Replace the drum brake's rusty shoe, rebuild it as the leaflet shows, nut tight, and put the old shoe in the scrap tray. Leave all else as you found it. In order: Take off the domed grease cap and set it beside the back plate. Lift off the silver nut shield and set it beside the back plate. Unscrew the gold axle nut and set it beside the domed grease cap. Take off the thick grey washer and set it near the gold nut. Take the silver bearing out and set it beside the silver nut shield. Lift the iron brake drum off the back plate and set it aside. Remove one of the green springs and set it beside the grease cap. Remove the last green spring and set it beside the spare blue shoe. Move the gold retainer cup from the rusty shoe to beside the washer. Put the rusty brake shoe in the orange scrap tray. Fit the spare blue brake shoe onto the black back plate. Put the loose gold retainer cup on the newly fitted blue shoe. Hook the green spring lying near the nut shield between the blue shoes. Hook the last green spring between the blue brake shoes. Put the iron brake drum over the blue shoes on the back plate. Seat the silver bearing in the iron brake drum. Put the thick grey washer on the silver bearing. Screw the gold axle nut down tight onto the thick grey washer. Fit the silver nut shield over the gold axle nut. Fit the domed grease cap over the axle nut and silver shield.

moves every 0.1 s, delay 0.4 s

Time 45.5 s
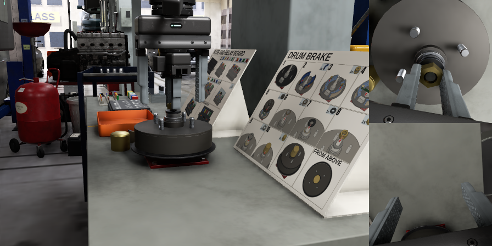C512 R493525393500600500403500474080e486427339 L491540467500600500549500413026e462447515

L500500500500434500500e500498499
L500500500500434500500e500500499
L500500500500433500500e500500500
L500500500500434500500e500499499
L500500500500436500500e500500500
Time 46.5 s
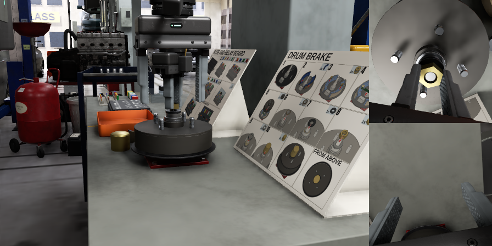C512 R493525393500600500403500474080e486427339 L491539467500600500541500591026e462446515

hold
L500500500500500500513
hold
hold
hold
L500500500500506500500
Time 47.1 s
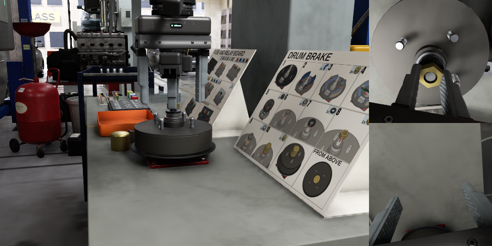C512 R493525393500600500403500474080e486427339 L491539467500600500511500599026e462448516

L500500500500515500500
L500499500500531500500
L500499500500548500500e499487495
L500500500500560500500
L500500500500565500500
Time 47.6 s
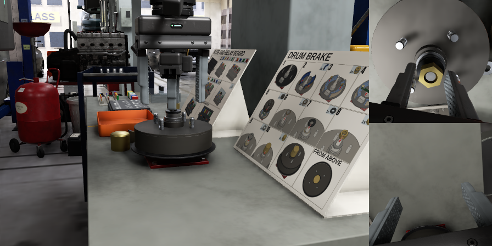C512 R493525393500600500403500474080e486427339 L491540467500600500513500599039e462448516

L499500500500566500500e498484492
L499499500500566500500
L500500500500567500500
L500500500500566500500e497483490
L500500500500566500500
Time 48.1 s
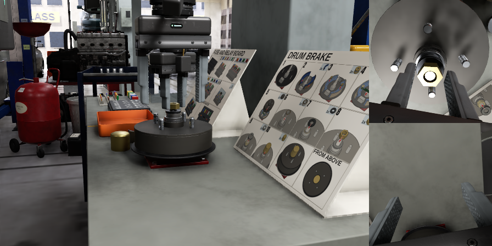C512 R493525393500600500403500474080e486427339 L491540467500600500580500560039e462443514

L500499500500566500500e498490493
L500499500500565500500e499498500
L500500501500566500500
L500500501500566500500e500500501
L499500500500566500500e500500501
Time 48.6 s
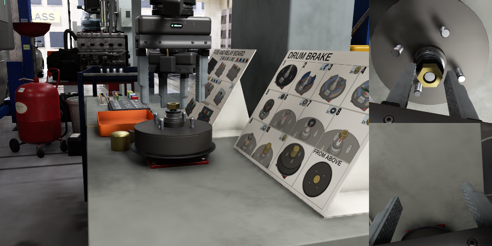C512 R493525393500600500403500474080e486427340 L491540467500600500589500455039e460434509

L499500499500567500500e500501502
L500500500500566500500e500500500
L500499500500567500500e500499500
L500500500500566500500e500500501
L500500501500566500500e500501502
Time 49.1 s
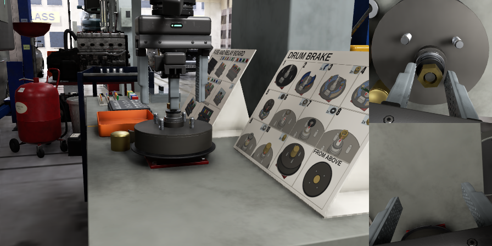C512 R493525393500600500403500474080e486427339 L491539467500600500499500400039e460434508

L500500500500566500500
L500500500500566500500e500500500
L499500500500566500500e500501502
L500500500500557500500e500502503
L500500501500542500500
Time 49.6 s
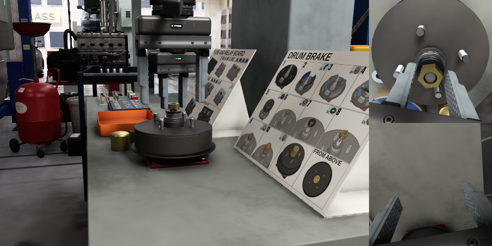C512 R493525393500600500403500474080e486427339 L491539467500600500410500456039e460434508

L500500500500525500461
L500499500500511500500
hold
hold
hold
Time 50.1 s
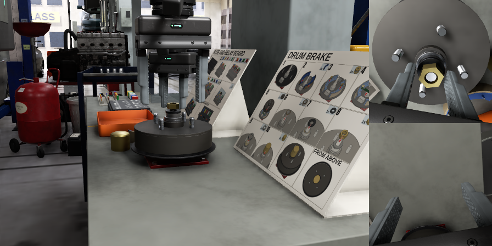C512 R493525393500600500403500474080e486427339 L491540467500600500414500551039e460433508

hold
L500500500500495500500
L500500500500486500500
L500500500500471500500
L500500500500455500500
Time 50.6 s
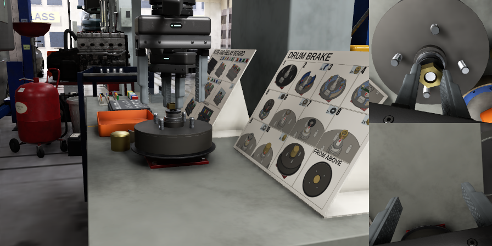C512 R493525393500600500403500474080e486427339 L491539467500600500419500559026e460433507

L500500500500443500500
L500499500500438500500
L500499500500438500500
L500499500500438500500
L500499500500437500500
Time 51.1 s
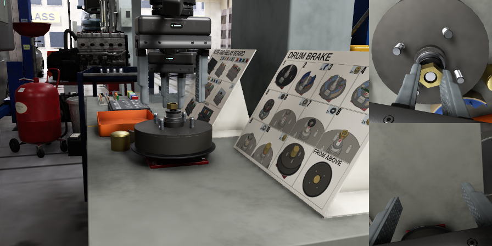C512 R493525393500600500403500474080e486427339 L491539467500600500402500519026e461435509

L500499500500438500500
L500499500500439499500
L500499500500439499500e500502503
L500498500500439500500
L501498500500437500500e500497498
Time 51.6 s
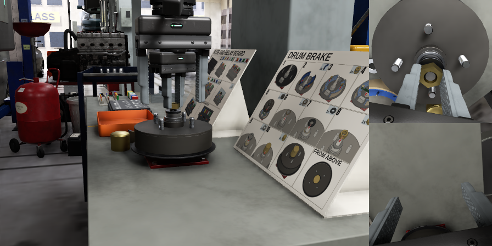C512 R493525393500600500403500474080e486427339 L491539467500600500435500424026e462443514

L501498500500437500500e500500500
L501498500500438499500e500496497
L500498500500438499500e500499499
L500498500500439500500e500497498
L500498500500439500500e500500499
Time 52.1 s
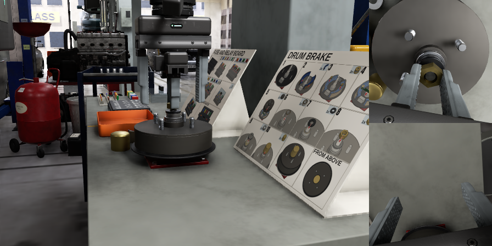C512 R493525393500600500403500474080e486427339 L491539467500600500533500406026e462447516

L500497500500438500500e500497497
L500497500500437500500e500499498
L500497500500437500500e500496497
L500497500500438500500e500499499
L500497500500438500500e500497497
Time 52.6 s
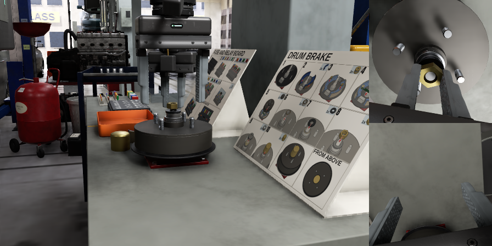C512 R493525393500600500403500474080e486427340 L491539467500600500598500480026e462446515

L500497500500446500500
L500497500500460500500
L500499500500477500500
L500500500500490500500
L500500500
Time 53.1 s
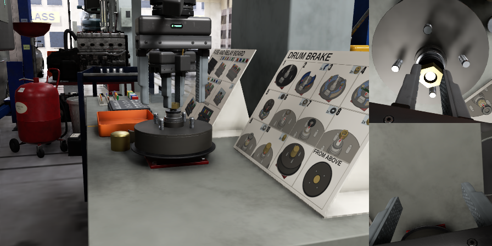C512 R493525393500600500403500474080e486427339 L491539467500600500566500575026e462446515

hold
hold
L500497500
L499493500500501500500e499491499
L495489501500503500500
L489488501500507500500
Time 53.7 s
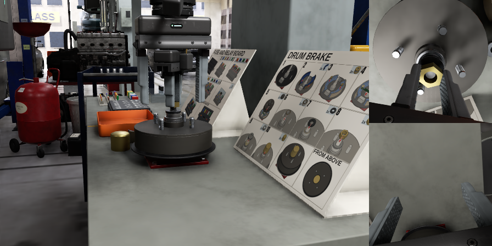C512 R493525393500600500403500474080e486427339 L491538467500600500542500591026e462447516

L479491502500513500500e495482507
L472495503500518500500e494479507
L468500504500520500500
L467503503500521501500
L467507503500521501500
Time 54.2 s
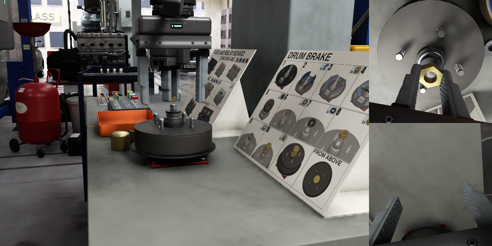C512 R493525393500600500403500474080e486427340 L489534467500600500548500588026e461443517

L468510503500521501500
L468514503500521500500
L468518503500521500500
L468524503500521500500
L469532503500520501500
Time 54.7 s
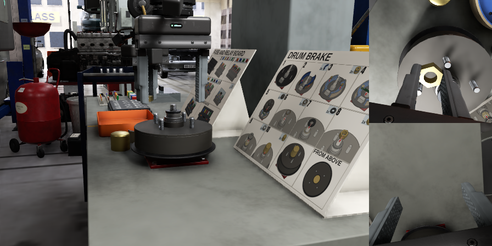C512 R493525393500600500403500474080e486427339 L473536468500600500575500567026e459438521

L472543502500517501500
L478550502500514500500
L486551502500509500500
L493546501500505500500
L498534500
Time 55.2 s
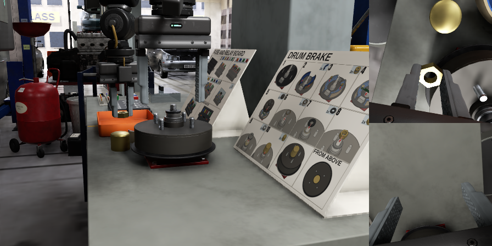C512 R493525393500600500403500474080e486427339 L458547470500600500593500537026e460445522

L499523500
L500512500
L500506500
hold
L500501500500500500516
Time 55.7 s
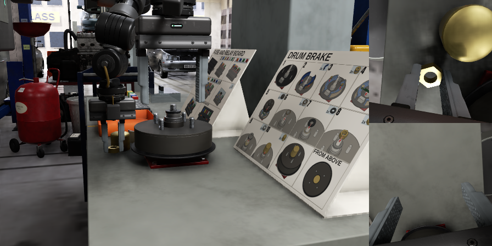C512 R493525393500600500403500474080e486427339 L453569470499600500597501526026e462465521

hold
hold
L500500500
hold
hold
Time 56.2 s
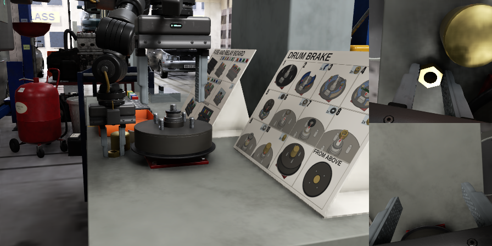C512 R493525393500600500403500474080e486427339 L453571470500600500597500526038e462468521

hold
L500496500500500500509
L500490500
L500475500
L502461500
L508448500
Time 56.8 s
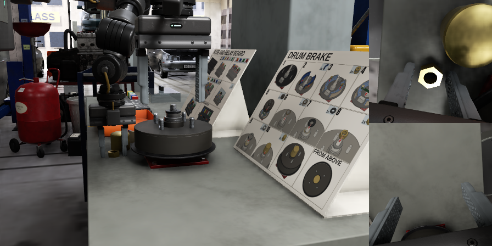C512 R493525393500600500403500474080e486427339 L453571470500600500597500526042e462468521

L515444499e496449502
L527445498
L536452496500500500500
L547462495
L553472495
